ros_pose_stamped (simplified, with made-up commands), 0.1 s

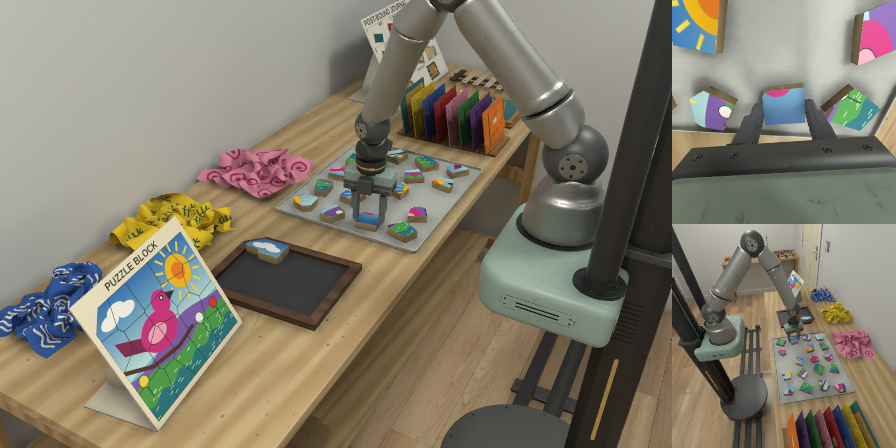R 457 1 831, 0 0 -100, -99 -16 0, 51. Base. Camera -132 1209 1651, 41 -74 -53, -87 -49 1
pose: {position: {x: 0.4572, y: 0.0006, z: 0.8309}, orientation: {x: -0.761, y: 0.648, z: 0.000, w: 0.001}}
gripper: {position: 0.0506}
base: {forward: 0.0000, left: 0.0000, turn_left: 0.000}

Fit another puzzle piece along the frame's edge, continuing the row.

pose: {position: {x: 0.4572, y: 0.0006, z: 0.8349}, orientation: {x: -0.761, y: 0.648, z: 0.000, w: 0.001}}
gripper: {position: 0.0466}
